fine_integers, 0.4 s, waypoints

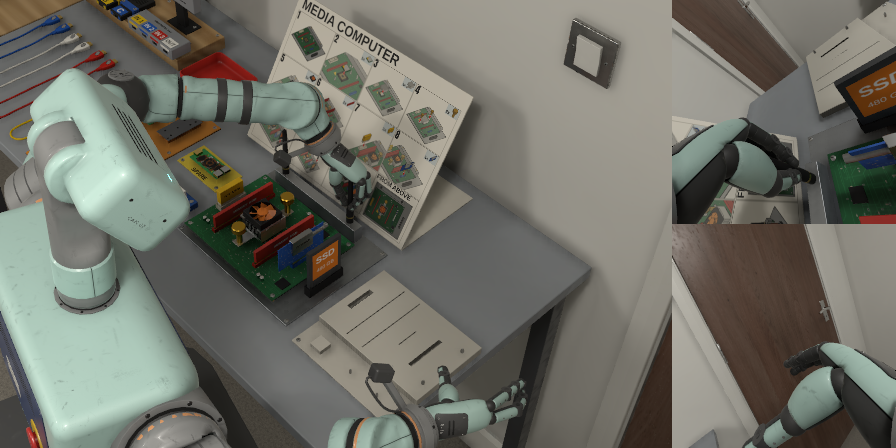R 439 -177 257, 72 60 -34, 67 -74 11, 81, tips 13 -10 103, 18 89 104, 3 90 105. L 535 333 84, -1 1 -100, -67 74 1, 1, tips 14 -34 104, 19 -47 106, 4 -46 105. Base. Camera -85 -733 1306, 34 61 -72, 88 -48 1
43940,-17734,25697,-21473,-9292,-15673,8060,1259,-1033,10330,1784,8897,10429,338,8962,10529,53514,33276,8442,11212,-29328,-215,53,1361,-3365,10381,1910,-4713,10557,360,-4642,10535,0,0,0

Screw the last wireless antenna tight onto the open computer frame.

43983,-17683,25699,-21468,-9289,-15676,8060,1258,-1031,10331,1785,8895,10429,337,8960,10529,53740,33427,8448,-2288,-31342,-49,0,1346,-4336,10024,1726,-3821,10237,326,-4316,10343,-2,7,-1
